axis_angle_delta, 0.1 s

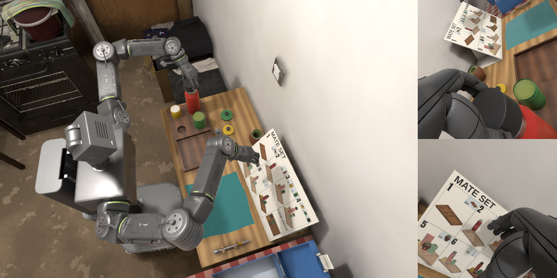R 568 -14 315, 0 0 -100, 100 0 0, 81, tips 13 -10 103, 18 89 104, 3 90 105, -11 90 102, -24 88 86. L 397 434 256, 0 0 -100, -62 79 0, 50, tips 17 -8 105, 20 -71 105, 6 -70 105, -9 -36 47, -18 -36 43. Base. Camera 417 -397 1300, 3 44 -90, 99 -14 -4

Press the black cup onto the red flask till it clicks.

right position: 0.0 0.0 0.0
left position: 0.0 0.0 -2.1; gripper: 3.5; thumb: 0.2 -5.5 -2.6; index: -0.3 3.3 -0.9; middle: -0.1 2.8 -1.1; ring: 0.0 0.1 0.0; little: 0.0 0.0 0.0
